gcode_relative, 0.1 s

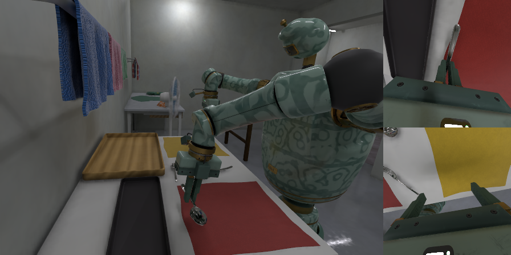R 354 -259 158, 0 0 -100, 0 -100 0, 110. L 533 181 63, 17 1 -99, -98 -6 -17, 8. Base. Camera 652 645 386, -23 -94 -26, -97 22 6

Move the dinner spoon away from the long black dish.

T2 G91 G1 X-2.7 Y-0.1 Z-0.9 A-0.1 B0.3 C0.0 S5.7
